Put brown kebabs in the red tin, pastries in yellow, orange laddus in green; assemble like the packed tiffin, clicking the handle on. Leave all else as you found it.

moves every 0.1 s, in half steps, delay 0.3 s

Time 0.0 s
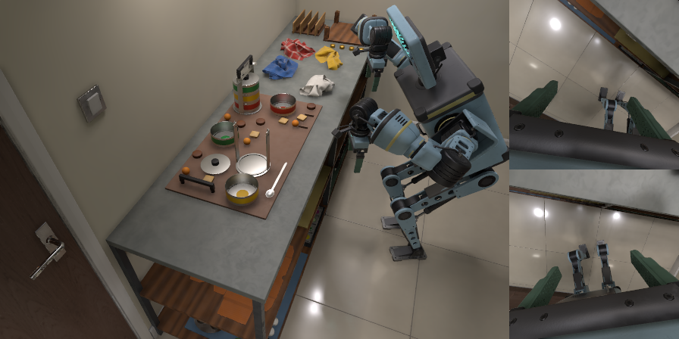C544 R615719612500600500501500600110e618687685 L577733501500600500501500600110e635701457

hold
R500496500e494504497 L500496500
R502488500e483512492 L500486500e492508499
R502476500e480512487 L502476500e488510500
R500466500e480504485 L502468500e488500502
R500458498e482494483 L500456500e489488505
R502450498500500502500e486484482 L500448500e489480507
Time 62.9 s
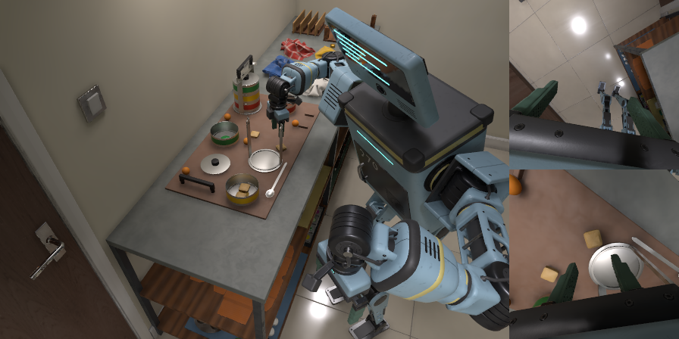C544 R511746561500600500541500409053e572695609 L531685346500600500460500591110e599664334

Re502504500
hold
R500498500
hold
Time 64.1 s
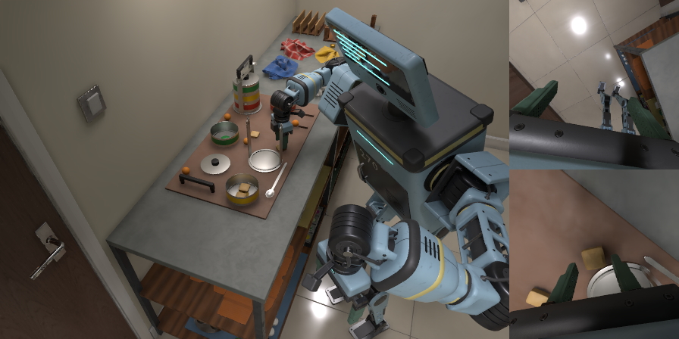C544 R514762562500600500543500410053e577700608 L531684346500600500460500591110e599663334

R500506500
R500502500500500500497
hold
R500500500500500500497
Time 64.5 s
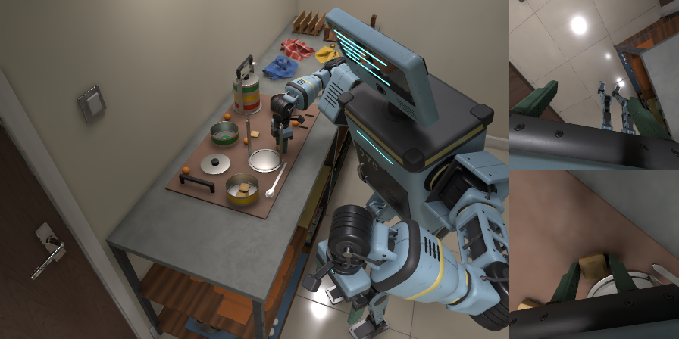C544 R514768562500600500543500410046e575700608 L531685346500600500460500591110e599663334

hold
R500500500500500500497
hold
R500500500500500500497
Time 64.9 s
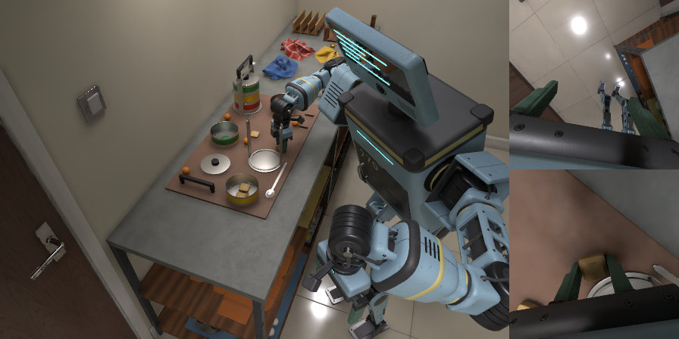C544 R514768562500600500543500410040e575700608 L531684346500600500460500591110e599663334

hold
hold
hold
R500474500500498500500
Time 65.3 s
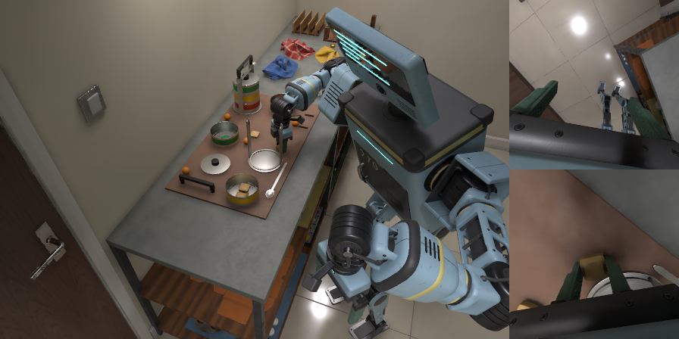C544 R514768562500600500543500410035e575700608 L531684346500600500460500591110e599663334

R500444500500494500497
R498420498500488500496
R497406496500484500500
R495402491500482500500
R492402485500482500500
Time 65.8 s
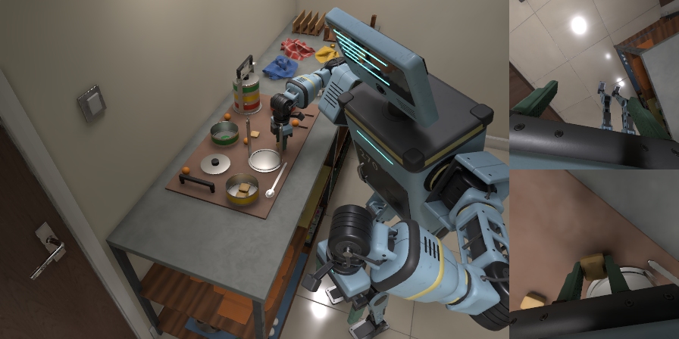C544 R514762562500600500545500411033e576700608 L531684346500600500460500591110e599663334

R487404478500482500500e449478503
R481410473500482498500
R478420467500482498500
R473428460500484500500
